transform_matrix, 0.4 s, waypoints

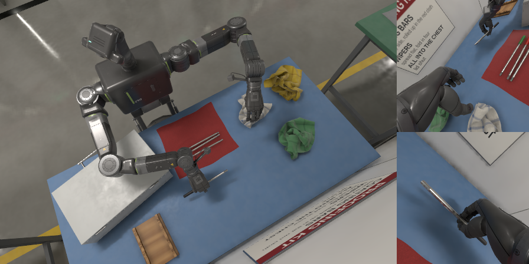R 565 54 915, 1 0 -100, 100 7 1, 0, tips 16 43 123, 23 52 125, 6 49 125, -10 43 56, -22 42 51. L 384 402 1042, 0 -1 -100, -91 42 0, 60, tips 15 -9 124, 21 -84 126, 4 -85 125, -12 -85 122, -27 -83 111. Base. Camera 741 12 2019, -36 13 -92, 47 88 -6
right matrix: -0.073 0.997 0.009 0.565 0.997 0.073 0.000 0.054 -0.001 0.009 -1.000 0.915; gripper: 0.000; thumb: 0.016 0.043 0.123; index: 0.023 0.052 0.125; middle: 0.006 0.049 0.125; ring: -0.010 0.043 0.056; little: -0.022 0.042 0.051
left matrix: -0.418 -0.908 0.001 0.384 -0.908 0.418 -0.007 0.402 0.006 -0.004 -1.000 1.042; gripper: 0.060; thumb: 0.015 -0.009 0.124; index: 0.021 -0.084 0.126; middle: 0.004 -0.085 0.125; ring: -0.012 -0.085 0.122; little: -0.027 -0.083 0.111
base: 0.000 0.000 0.000

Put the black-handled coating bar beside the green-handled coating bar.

right matrix: -0.081 0.997 -0.001 0.451 0.997 0.081 0.005 0.130 0.005 0.000 -1.000 0.902; thumb: 0.017 0.053 0.119; index: 0.022 0.047 0.123; middle: 0.006 0.045 0.122; ring: -0.010 0.044 0.056; little: -0.021 0.042 0.051
left matrix: -0.418 -0.908 0.001 0.384 -0.908 0.418 -0.008 0.402 0.006 -0.004 -1.000 1.042; thumb: 0.015 -0.010 0.124; little: -0.027 -0.087 0.110
